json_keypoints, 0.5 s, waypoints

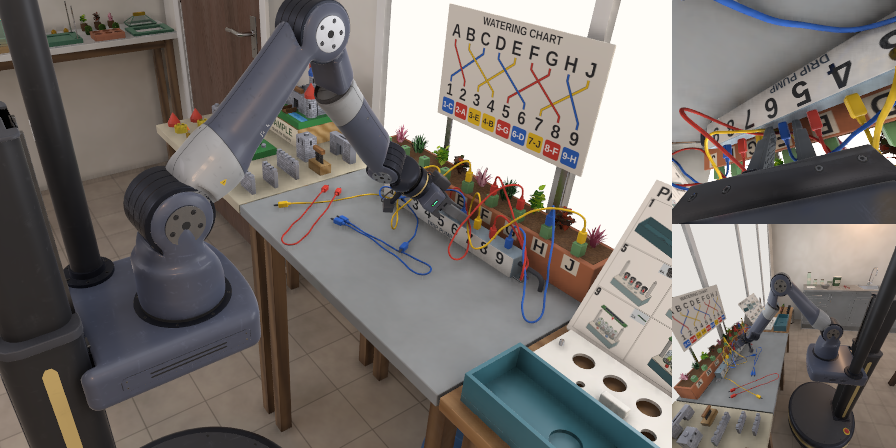R 677 -35 888, 73 -29 -62, 37 93 0, 26. Base. Camera -159 -787 1532, 48 70 -53, 83 -55 1
{"arm": {"points": [589.4, -0.2, 962.1, 668.3, -56.5, 887.7, 685.4, -14.0, 887.8]}, "base": [0.0, 0.0, 0.000]}

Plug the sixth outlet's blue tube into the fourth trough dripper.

{"arm": {"points": [555.9, 24.3, 987.9, 632.3, -41.7, 919.2, 650.6, 0.0, 914.8]}, "base": [-0.1, -0.1, 0.000]}
